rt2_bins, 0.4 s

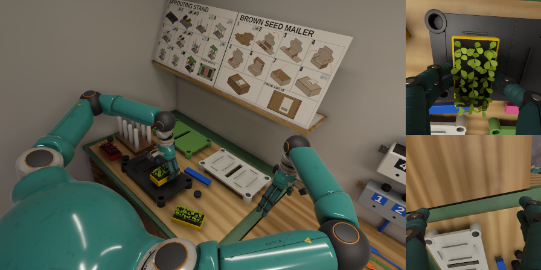R 540 -318 123, 0 1 -100, -94 33 1, 126, tips 0 -75 146, 12 74 147, -12 74 147. L 441 97 88, -1 0 -100, 18 98 0, 51, tips 0 35 146, 12 -34 147, -12 -34 147. Base. Camera -101 -376 768, 71 42 -57, 55 -83 8

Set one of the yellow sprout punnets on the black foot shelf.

0 128 128 128 128 128 128 0 128 128 128 128 128 128 128 128 128 128 127 116 128 127 128 180 128 128 128 128 128 128 128 128 128 128 128 128
